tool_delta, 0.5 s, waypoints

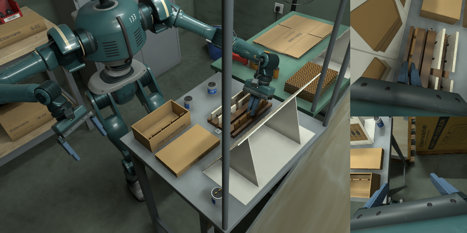R -356 709 649, 42 86 -28, -57 1 -82, 110. L 214 846 887, -32 88 -36, -68 5 74, 6. Base. Camera 890, -7 69 72, 99 11 0

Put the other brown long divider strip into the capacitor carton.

R500500500 L512499478500500500494 B500500500
